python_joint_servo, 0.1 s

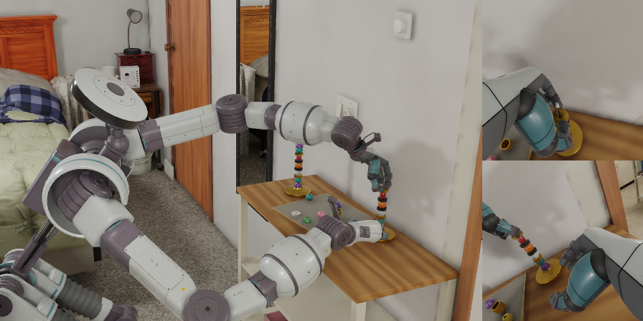R joints 87 38 -42 89 68 -43 61, 941 -106 900, 14 85 -50, 99 -16 -1, 59, tips 22 19 153, 30 98 155, 6 98 154. L joints 139 13 -101 59 72 -73 107, 1042 4 990, 22 -35 -91, -65 -75 13, 14, tips 24 -33 134, 26 -81 135, 9 -55 84. Torso joints 286. Base. Camera 370 -1829 1787, 10 93 -34, 99 -10 0
right.servo_j([1.526, 0.667, -0.727, 1.550, 1.191, -0.755, 1.065])
right.gripper.move(0.059)
right.move_thumb(0.022, 0.019, 0.153)
right.move_index(0.030, 0.098, 0.155)
right.move_middle(0.006, 0.098, 0.154)
left.servo_j([2.424, 0.234, -1.768, 1.024, 1.263, -1.274, 1.868])
left.gripper.move(0.014)
left.move_thumb(0.024, -0.033, 0.134)
left.move_index(0.026, -0.081, 0.135)
left.move_middle(0.009, -0.055, 0.084)
torso.move(0.286)
base.move(0.000, 0.000, 0.000)

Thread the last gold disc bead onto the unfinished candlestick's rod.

right.move_index(0.030, 0.097, 0.155)
right.move_middle(0.006, 0.098, 0.155)
left.servo_j([2.422, 0.232, -1.768, 1.020, 1.263, -1.273, 1.867])
left.gripper.move(0.016)
left.move_thumb(0.024, -0.032, 0.134)
left.move_index(0.026, -0.082, 0.135)
